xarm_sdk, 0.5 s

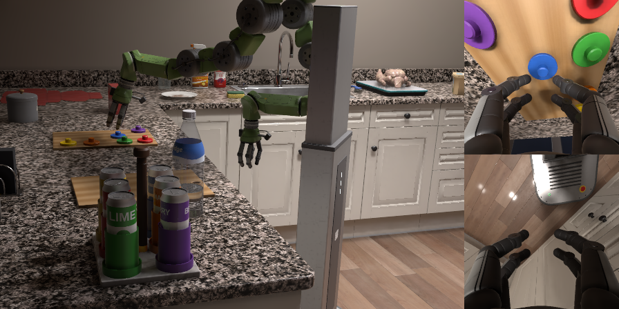R 246 -201 809, 0 0 -100, 12 99 0, 40, tips 18 -28 147, 18 28 146, -18 28 146, -18 -28 146. L 705 86 975, 26 13 -96, -43 90 0, 34, tips 18 25 146, 18 -25 146, -18 -25 147, -18 25 147. Base. Camera -575 1971 1471, 37 -89 -26, -92 -39 3
right.set_servo_cartesian([246.2, -200.7, 808.6, -179.9, 0.2, 173.0])
right.set_gripper_position(268)
right.move_thumb(18.4, -27.6, 146.6)
right.move_index(18.4, 28.1, 146.2)
right.move_middle(-18.4, 28.1, 146.2)
right.move_ring(-18.4, -28.1, 146.2)
left.set_servo_cartesian([705.3, 86.0, 975.2, 179.9, 17.0, -154.8])
left.set_gripper_position(228)
left.move_thumb(18.3, 24.8, 146.4)
left.move_index(18.4, -25.0, 146.5)
left.move_middle(-18.4, -24.6, 146.6)
left.move_ring(-18.4, 25.0, 146.8)
base.move(0.0, 0.0, 0.0)

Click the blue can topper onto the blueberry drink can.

right.set_servo_cartesian([246.1, -200.6, 808.6, -179.8, 0.2, 173.0])
right.set_gripper_position(271)
right.move_thumb(18.4, -27.8, 146.7)
right.move_index(18.4, 28.4, 146.3)
right.move_middle(-18.4, 28.4, 146.3)
right.move_ring(-18.4, -28.4, 146.3)
left.set_servo_cartesian([707.1, 88.9, 947.2, 180.1, 17.3, -155.3])
left.set_gripper_position(227)
left.move_thumb(18.3, 24.9, 146.7)
left.move_index(18.4, -25.3, 146.5)
left.move_middle(-18.4, -24.8, 146.7)
left.move_ring(-18.4, 24.6, 146.9)
base.move(0.1, 0.0, 0.0)
